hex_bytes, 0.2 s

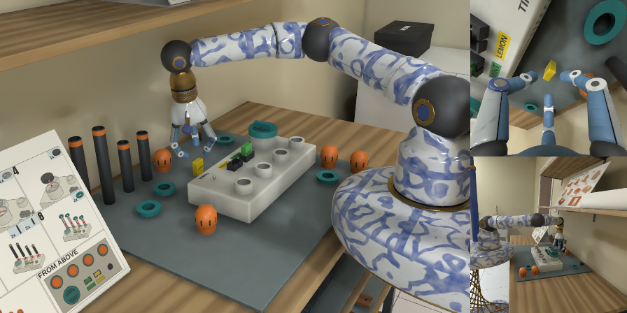R -109 529 1107, 9 98 16, -89 1 46, 42, tips 0 -29 147, 25 15 146, -25 15 146. Base. Camera 1433, -1 45 89, 100 2 0

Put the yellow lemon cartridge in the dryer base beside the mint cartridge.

80484887D7EE7C57F0B43800800800800800800800800800800800800
